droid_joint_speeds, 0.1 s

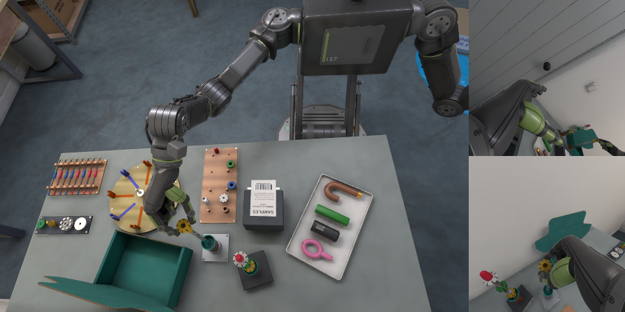R joints 84 35 -25 61 36 -85 58, 690 -387 314, 45 42 -78, 69 -72 1, 13, tips 15 27 124, 15 66 125, 7 45 65, -10 43 57, -22 41 52. L joints 17 26 56 127 85 -89 76, 380 365 286, 48 -87 8, -88 -47 12, 96, tips 15 12 123, 21 -106 124, 4 -106 125, -13 -107 122, -28 -104 102. Torso joints 271. Base. Camera 798 -166 878, -43 -20 -88, -12 98 -17

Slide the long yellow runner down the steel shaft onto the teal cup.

[-0.27, 0.06, 0.05, 0.20, 0.01, 0.08, 0.08, 1.00, 0.000, 0.000, 0.000, 0.000, 0.000, 0.000, 0.000, 0.000, 0.000, 0.000, 0.000, 0.000, 0.000, 0.000, 0.000, 0.00, 0.00, 0.00, 0.00, 0.00, 0.00, 0.00, 0.00, 0.000, 0.000, 0.000, 0.000, 0.000, 0.000, 0.000, 0.000, 0.000, 0.000, 0.000, 0.000, 0.000, 0.000, 0.000, 0.000, 0.000, 0.000, 0.00]
